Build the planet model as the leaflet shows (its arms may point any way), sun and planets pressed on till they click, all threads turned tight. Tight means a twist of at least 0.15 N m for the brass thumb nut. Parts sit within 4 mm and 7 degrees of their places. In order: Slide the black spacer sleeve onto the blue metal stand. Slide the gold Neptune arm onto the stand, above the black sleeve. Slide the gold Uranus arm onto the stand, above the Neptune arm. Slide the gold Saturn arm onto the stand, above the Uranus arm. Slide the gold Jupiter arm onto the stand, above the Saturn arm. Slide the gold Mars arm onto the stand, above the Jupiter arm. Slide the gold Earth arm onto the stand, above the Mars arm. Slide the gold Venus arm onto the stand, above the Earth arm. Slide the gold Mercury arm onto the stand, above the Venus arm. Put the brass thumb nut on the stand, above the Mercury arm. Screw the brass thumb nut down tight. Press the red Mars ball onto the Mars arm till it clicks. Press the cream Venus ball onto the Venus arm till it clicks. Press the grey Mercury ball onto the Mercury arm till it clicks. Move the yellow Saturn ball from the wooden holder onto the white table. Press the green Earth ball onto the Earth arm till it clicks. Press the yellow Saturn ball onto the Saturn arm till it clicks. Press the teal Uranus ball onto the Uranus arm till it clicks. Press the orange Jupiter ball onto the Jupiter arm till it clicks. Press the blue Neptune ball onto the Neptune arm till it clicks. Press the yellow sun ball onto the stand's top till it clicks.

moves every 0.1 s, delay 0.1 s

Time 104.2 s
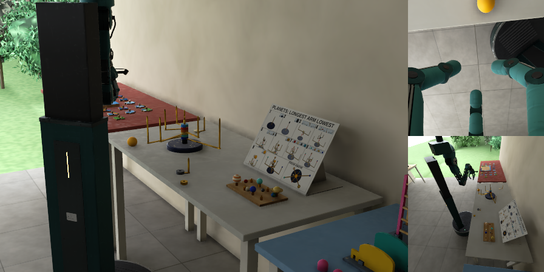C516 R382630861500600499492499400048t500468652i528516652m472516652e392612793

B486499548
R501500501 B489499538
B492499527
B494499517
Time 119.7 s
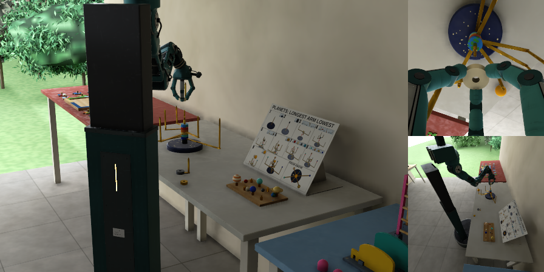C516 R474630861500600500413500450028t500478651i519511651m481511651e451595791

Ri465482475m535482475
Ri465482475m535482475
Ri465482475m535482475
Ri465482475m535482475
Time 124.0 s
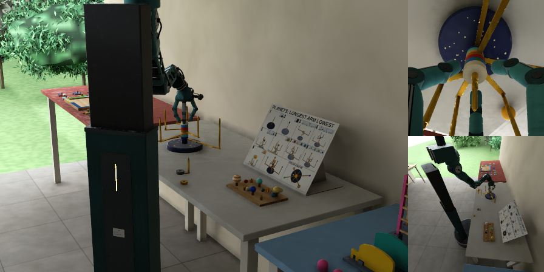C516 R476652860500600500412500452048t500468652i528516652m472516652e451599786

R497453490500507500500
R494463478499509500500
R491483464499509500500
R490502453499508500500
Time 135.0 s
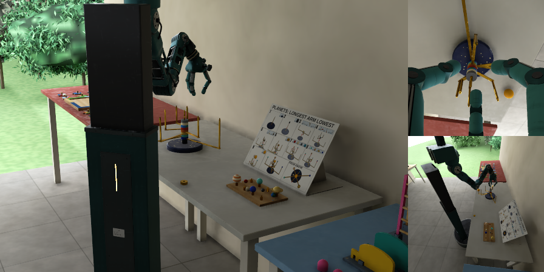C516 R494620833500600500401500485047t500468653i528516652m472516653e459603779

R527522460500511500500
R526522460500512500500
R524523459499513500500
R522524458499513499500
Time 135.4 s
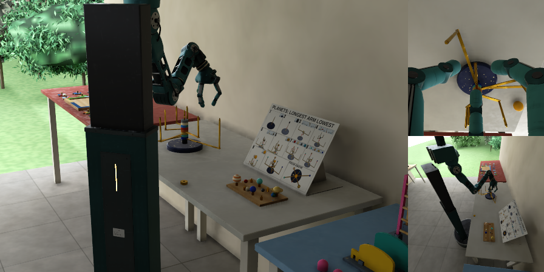C516 R505630816500600500400500503047t500468653i528516652m472516653e461609766

R517524456500515499500
R510524455500517500500
R501525455499519500500
R493524455499520499500
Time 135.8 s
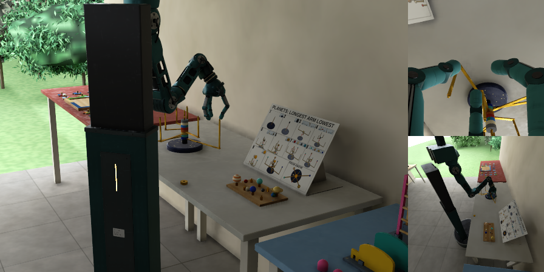C516 R510640797500600500403500526047t500468653i528516652m472516653e457613753

R485524455499520499500
R480523457500520500500
R477522458500521500500
R477522458499522500500
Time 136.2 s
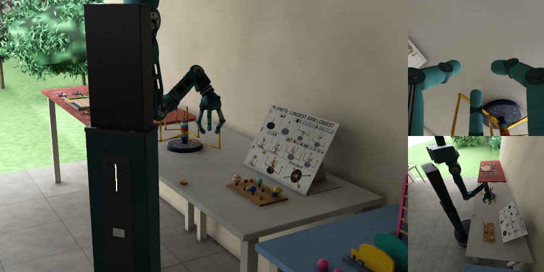C516 R505649780500600500414500550047t500468653i528516652m472516653e449616743

R477523458499524500500
R477522458499526501500
R477522458500527501500
R477523458500528500500
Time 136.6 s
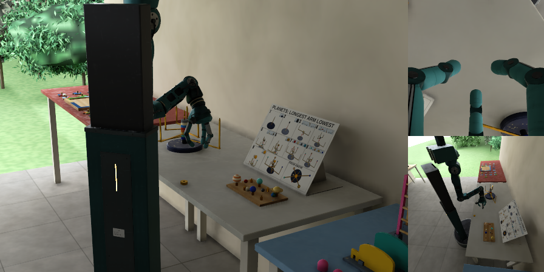C516 R493660760500600500441500581047t500468653i528516652m472516653e435616728

R477523459499530500500
R478524461499530501500
R482525467499528500500
R486525473499524500500
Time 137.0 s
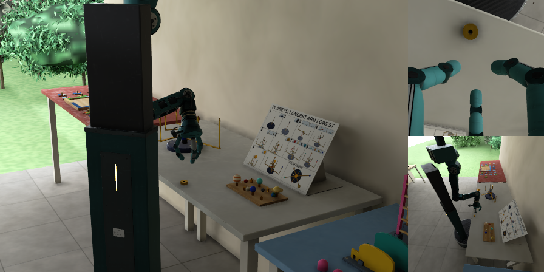C516 R483670743500600500481500598047t500468653i528516652m472516653e424614723

R490521483500516500500
R494517491500509500500
R498510496499504500500
hold
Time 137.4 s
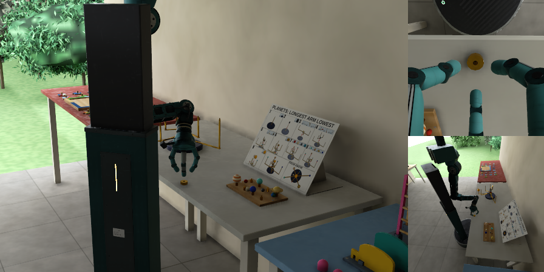C516 R479679736500600500502500600047t500468653i528516652m472516653e421613724

R501500500500500500500
hold
hold
R499507501t500501500m501500500
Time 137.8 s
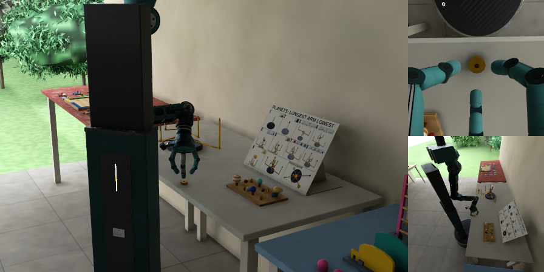C516 R480679736500600500503500600047t500468653i528516652m472516653e422613724

R499514501i500500501
R500517501
R500516501
R500514500
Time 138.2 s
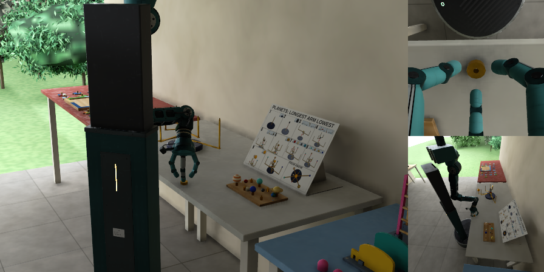C516 R479685736500600500503500600047t500469653i528516653m473516653e423614725

R500511500
R500506500
hold
R500500500
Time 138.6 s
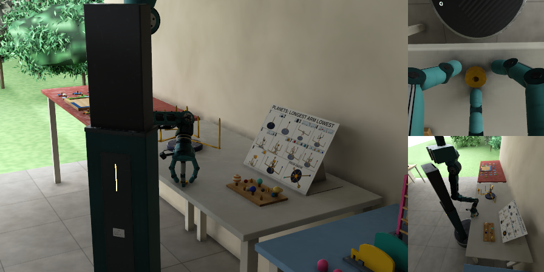C516 R479688736500600500503500600046t500469653i528516653m473516653e423614725

hold
Rt500503500i497498500m503499500
Rt500509500i492495500m507496500
Rt500504500i497498499m502499500
Rt500509497i488493495m512493496
Rt500502500i497498500m502499500
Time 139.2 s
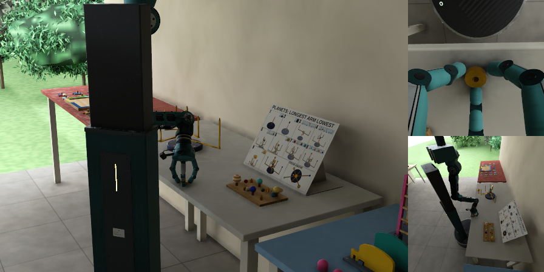C516 R479688736500600500503500600033t500476652i521512652m478513652e423614725

Rt500504501i497498501m503498501
Rt500504499i496498499m505497498
Rt500516492i480489488m521488488
R500499500t500526484i469482476m532481476
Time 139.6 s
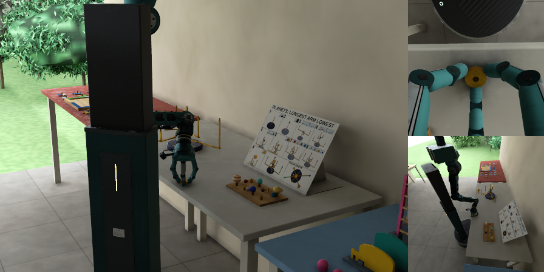C516 R479688736500600500503500600025t500479652i518510651m482511651e423614725

R500491500t500524485i471483478m530483478
R501482502500498500500t500525484i469482477m532482476
R506473510500491500500t500526484i468482476m533481475
R511468519500483500500
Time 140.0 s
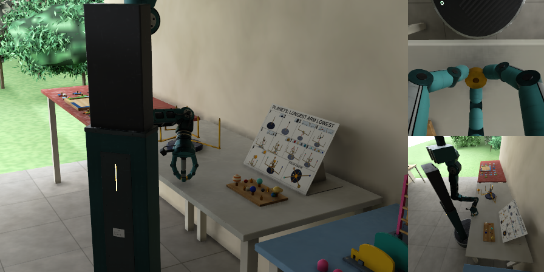C516 R480681738500600500497500600023t500481650i517510650m483510651e423614724

R517469530500476500500
R521473539500471500500
R524476543500471501500
R524478544500473501500
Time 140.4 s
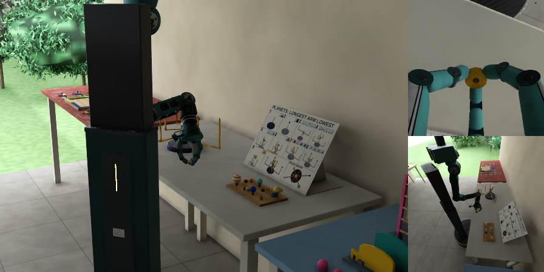C516 R489669753500600499459500591023t500481650i517510650m483510650e432616726

R524479544501474500500
R524480545501475500500
R524479544500478500500
R525479544500479500500
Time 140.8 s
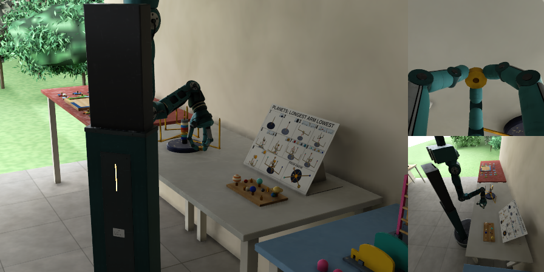C516 R500660772500600499429500570023t500481650i517510650m483510650e445617737

R524479544501479500500
R522479544501479500500
R517478546501479499500
R511477548501478499500
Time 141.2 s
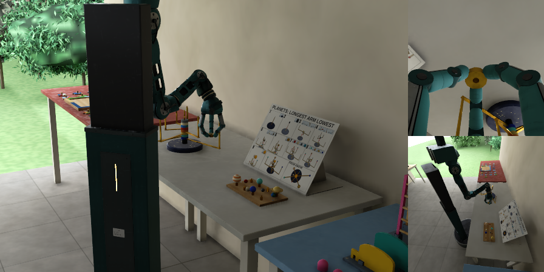C516 R509652789499600499412500548023t500481650i517510650m483510650e453615747

R501477548501476500500
R492477547501475500500
R483477546501475500500
R477478544501475500500
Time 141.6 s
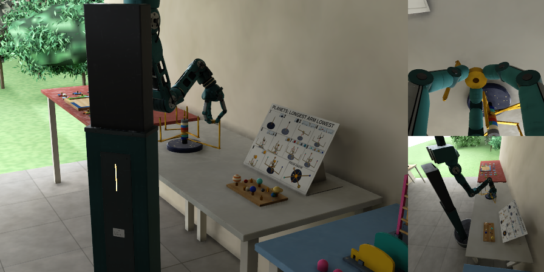C516 R507641812500600499400500510023t500481650i517510650m483510650e459611762

R473478543500474500500
R472479542500475500500t500527483
R472479542501476500500
R473479542501477501500
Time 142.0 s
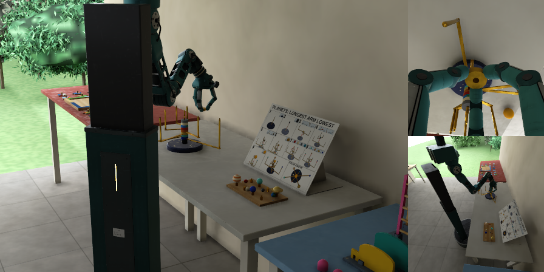C516 R496632830501600499404501473022t500481650i517510650m483510650e457607772

R472479542501478501500
R472480542500479500500
R471485542500481500500
R472493542501482501500
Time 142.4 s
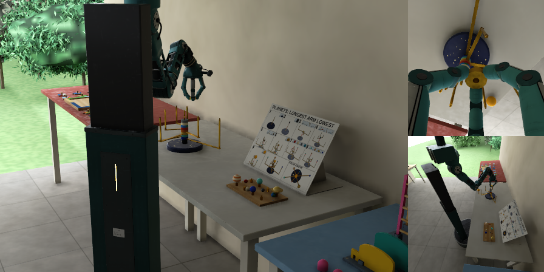C516 R484624849501600499417500444022t500481650i517510650m483510651e455600784

R477509534501485501500
R484522524501489500500
R492526513501494500500
R498521505501497500500
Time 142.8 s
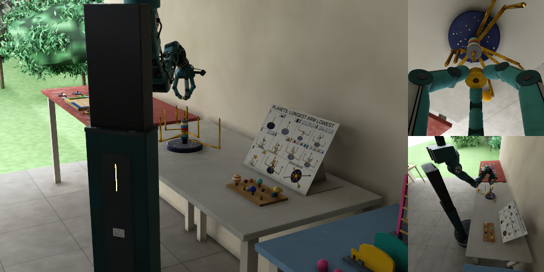C516 R477630860501600499428500431022t500481650i517510650m483510651e453597788

R500512500
hold
hold
hold
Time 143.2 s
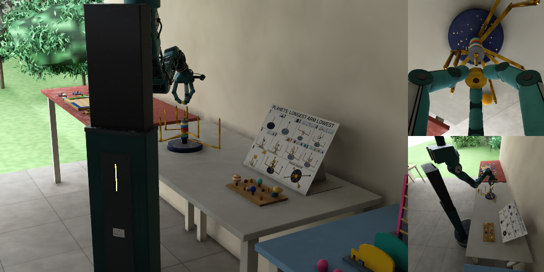C516 R476634860500600500429500430022t500481650i517510650m483510651e452598787

R501510499501500501500
R501519499
R501526499
R501527500
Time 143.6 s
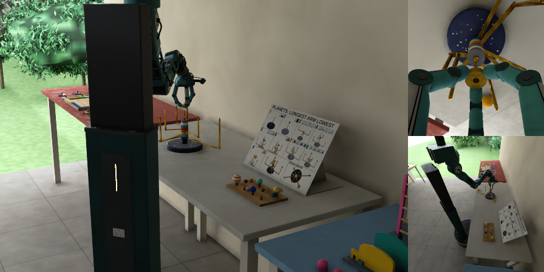C516 R477639860500600500429500430022t500481650i517510650m483510651e452600786

R500526499
R500523499
R500518500
R500513499i469482477m533482475
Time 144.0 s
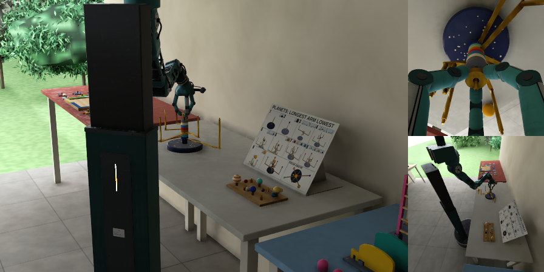C516 R477651860499600500429500430022t500481650i517510650m483510651e452601783

R500506499
hold
R501501499m534482475
Rm534482475
R501501499500502500500t500527483m534482475
R501501500499514500500m534482475
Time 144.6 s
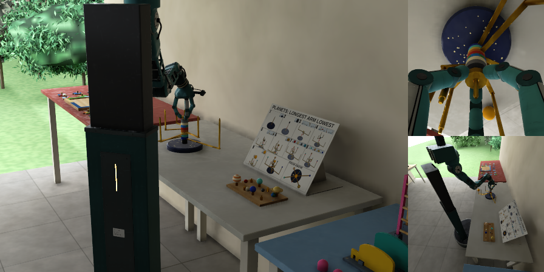C516 R477652860500600501429500430022t500481650i517510650m482510650e452601783

R501501500498528499500m534482475
R501501500499539499500m534482475
R501501500500546500500m534482475
R501501500500550500500m534482475
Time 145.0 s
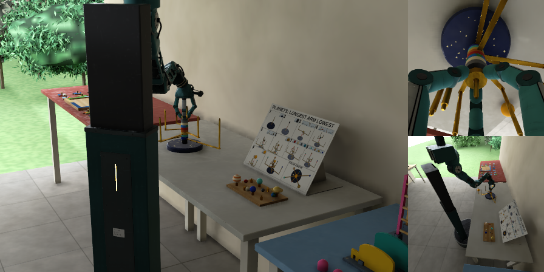C516 R477653860500600500405500467022t500481650i517510650m483510650e451596791

R501501500499549500500m534482475
R501501500499543500500m534482476
R501500500499535500500m534483476
R501500500499521500500m534483476
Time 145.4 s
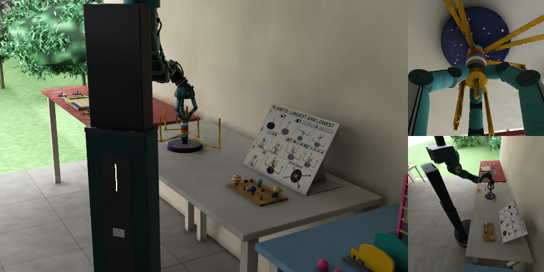C516 R477653860500600500404500527022t500481650i517510650m483510650e451586800

Ri468483477m534483475
Ri468483477m534483475
Ri468483477m534483475
R501500500500500500500i468483477m534483475
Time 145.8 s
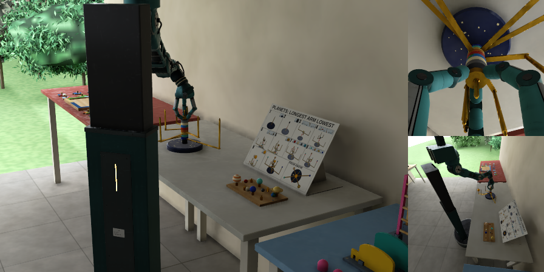C516 R477653860500600500411500545022t500481650i517510650m483510650e452580805

Ri468483477m534483475
Ri468483477m534483475
Ri468483477m534483475
Rt500523486i472485482m530485480
Rt500510495i487493494m514493494
Rt500499500i500500501m500500501
R501497500500498501500t500499500i501500500m499500500
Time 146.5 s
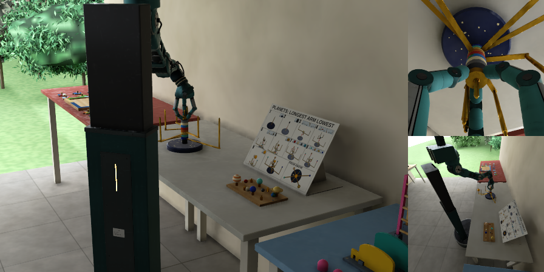C516 R477652860500600500411500545024t500481650i518510651m482510651e452580805

R502493500501495501500
R501490501501481500500
R500489501500466500500
R500492500500471500500i497498499
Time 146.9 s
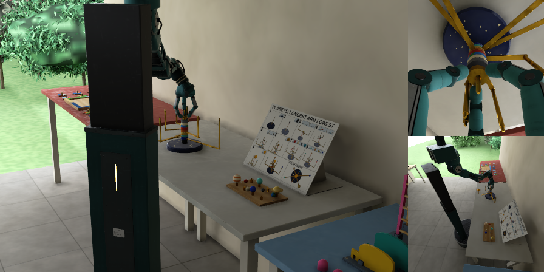C516 R477649861500600500404500527026t500480650i519511651m481511651e451588799

R500496499500487500500t500498501i501501500m498501500
Rt500496502i503501501m497501501
R500501501t500496502
R500501501500499500500i501501502
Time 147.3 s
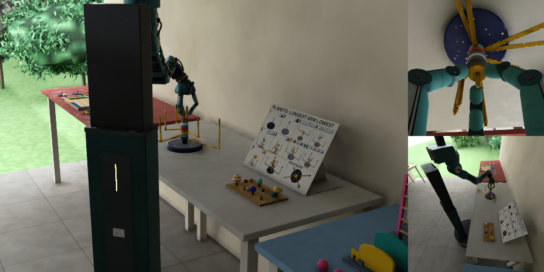C516 R477648860500600500400500508028t500478651i519511651m480511651e451590797

R499500501501481500500t500503501i498499501m502499501
R498500501501458500500i497498501
R498501499500445500500t500504501i495497500m503498501
R500500499501444500500t500503500m504498500
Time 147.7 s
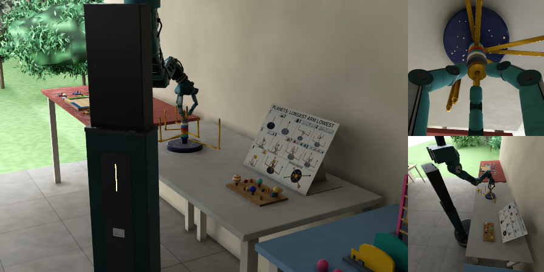C516 R476648861500600500405499469027t500479653i519511653m480511652e451597789

R501500500501461500500t500506498i492496497m507496497
R501500501501484500500t500501500i499500500m502499500
hold
hold
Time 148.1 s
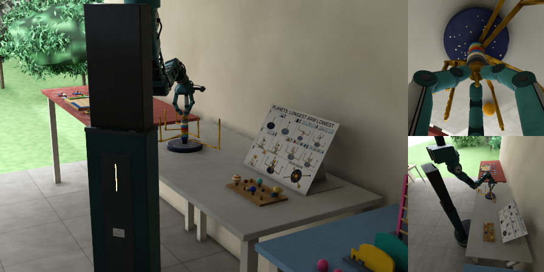C516 R477648861500600500429500430017t500483652i514508652m485509652e452601784

hold
hold
hold
R501506499
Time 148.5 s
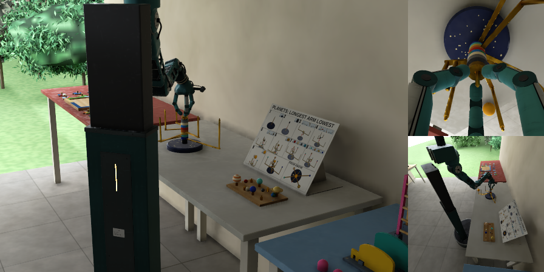C516 R476648861500600500429500430020t500481653i516509653m484509653e452601784

R501512498499504499500
R500510498499523500500
R499509499499544500500
R499509500499554500500m501499500
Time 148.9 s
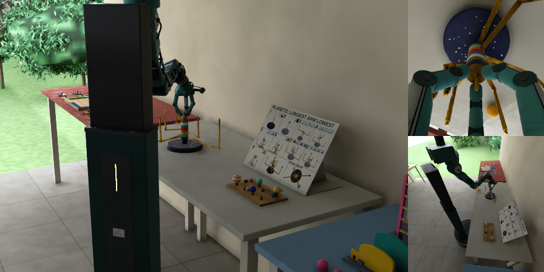C516 R477649860500600501415500447020t500481653i515509652m483510652e451598788

R499508500499556500500
R499508500499554500500i501501501
R499508500499551500500
R500502500499535500500i501501502
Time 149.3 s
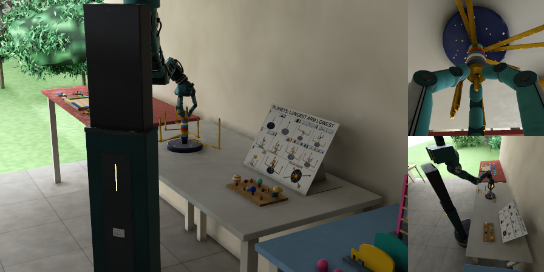C516 R477649860499600501401499515020t500481653i516509652m484509652e451589798

R500496500t500501499
R500495500499485500500m501499501
R499497500499460500500
R499498498500447499500i499500499m500500501
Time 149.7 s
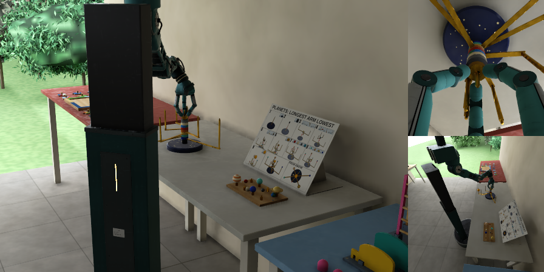C516 R477649861499600500404499527020t500482652i517510653m484509653e451588798

R500498498501444499500m500500499
R501500499501445500500
R501501500500446500500t500499501
R501506501500463500500
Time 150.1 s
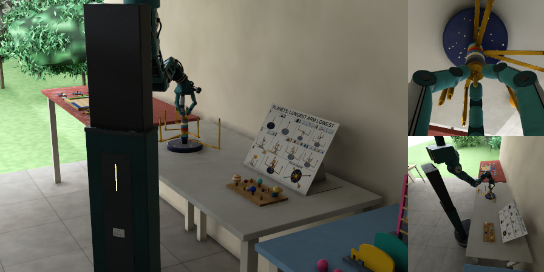C516 R476648860500600500414499448019t500482652i516509652m485509652e451600786

R501512500
R500510499500516500500
R500508498500541500500m499501501
R500508499499554500500m499501502
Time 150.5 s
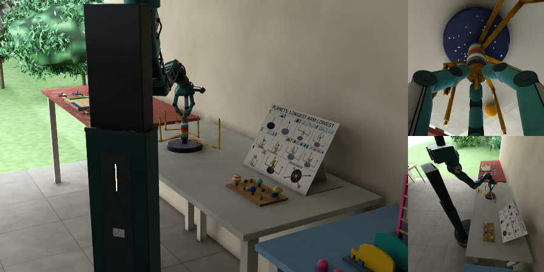C516 R476650860500600501417500444020t500481653i516509652m485509651e451598787

R500508500498557500500t500501499
R500507499498556500500m498501503
R500507499498553499500i499499500m497502503
R501503499498539499500t500502499m498501502
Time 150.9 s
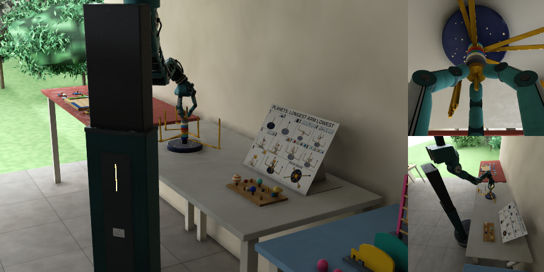C516 R476650861499600501402499520020t500481652i517510652m486508651e451585801

R501497498498519499500t500506498i493496497m502499499
R500495499499492499500m504498498
R500495499500465500500i493496497
R501497498500450500500t500496501i502501501m497502502
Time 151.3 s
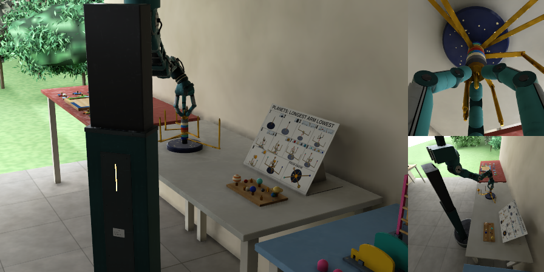C516 R476649861500600500405500530011t500486651i512507650m488507650e451588799

R501499497500445499500
R500500499500444499500t500496502
R500501500500445500500
R501505501500459500500
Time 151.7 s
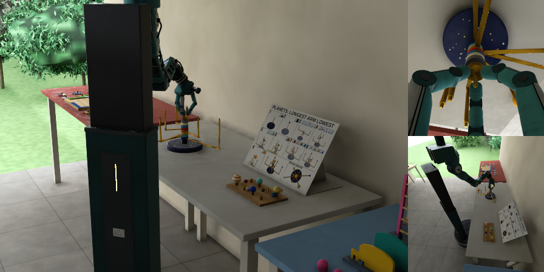C516 R476648860500600500413500452019t500482652i515509652m485509652e451599786

R501511500501481500500
R500511499500509500500
R500509498500537500500
R500509499499552500500
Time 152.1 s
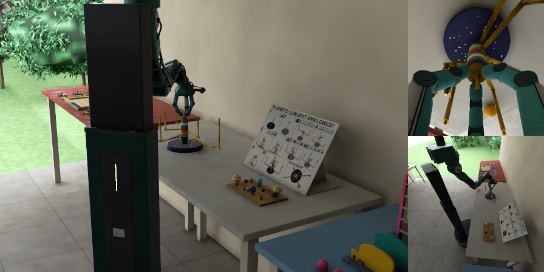C516 R477649860500600501419500441019t500482653i515509652m484509652e451599787

R500508500498557500500i501501501
R500508500498556500500i501501502
R500508500499554500500m499501502
R500505499499543500500
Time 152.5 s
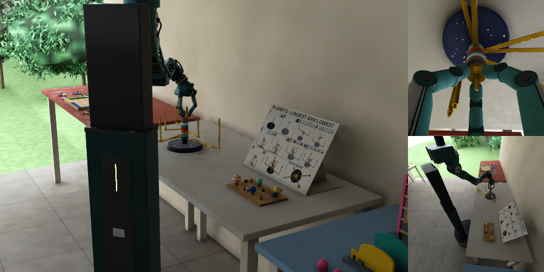C516 R477650861499600501401499516019t500481653i516509652m485509651e451586800

R500499499499523499500t500500499m498501502
R500495500499498499500
R500496500499470500500m498501501
R500498498499452500500m500500499
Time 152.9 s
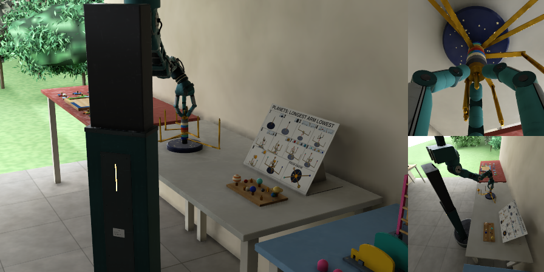C516 R477649861499600500406499533021t500482652i516509653m484509653e451587800

R500499497500446499500i500500499
R500499498501444499500
R501500499500444500500t500500501
R501503500500455500500
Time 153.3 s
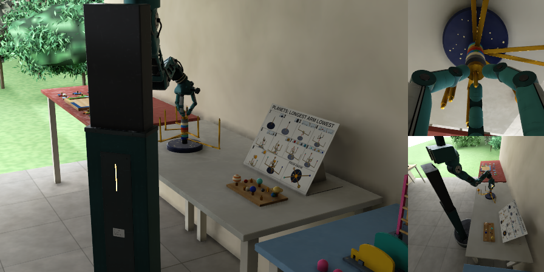C516 R476648860500600500411500455021t500481652i516509652m484509652e451599787

R501510501501477500500
R500512500501504500500
R500508499500531500500i499500500
R500508499499549500500m500500501
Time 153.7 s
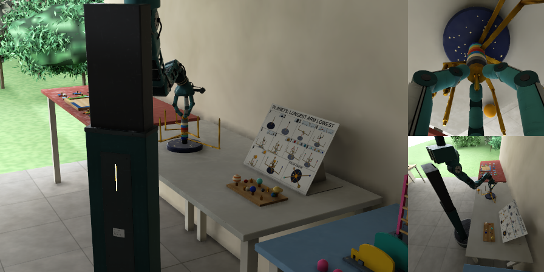C516 R477650860500600501421501438021t500481653i516510652m484509651e451599786

R501508500498556500500
R501507500498557500500t500501499m499501502
R501507499499555500500
R501505499499547499500m498501503
